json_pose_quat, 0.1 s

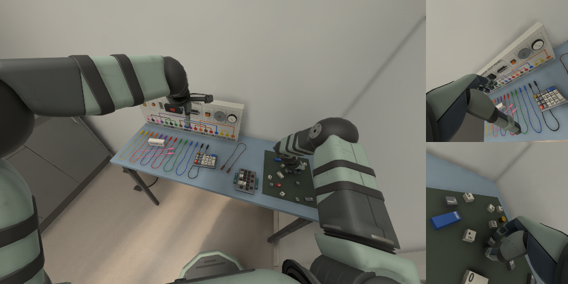R 483 -478 18, 1 0 -100, 5 -100 0, 15, tips 12 20 105, 12 59 105, 5 36 62, -9 34 55. L 571 26 361, 0 0 -100, -100 0 0, 81, tips 13 10 103, 18 -89 104, 3 -89 105, -11 -90 102. Base. Camera 134 -12 685, 67 -9 -73, -13 -99 0
{"right": {"position": [0.483, -0.478, 0.018], "rotation": [0.002, -1.000, -0.024, -0.003], "gripper": 0.015, "thumb": [0.012, 0.020, 0.105], "index": [0.012, 0.059, 0.105], "middle": [0.005, 0.036, 0.062], "ring": [-0.009, 0.034, 0.055]}, "left": {"position": [0.571, 0.026, 0.361], "rotation": [0.000, -0.707, 0.707, 0.001], "gripper": 0.081, "thumb": [0.013, 0.010, 0.103], "index": [0.018, -0.089, 0.104], "middle": [0.003, -0.089, 0.105], "ring": [-0.011, -0.090, 0.102]}, "base": [0.000, 0.000, 0.000]}

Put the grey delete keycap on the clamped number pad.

{"right": {"gripper": 0.008, "thumb": [0.012, 0.026, 0.105], "index": [0.012, 0.053, 0.105]}, "left": {"position": [0.571, 0.026, 0.360]}}
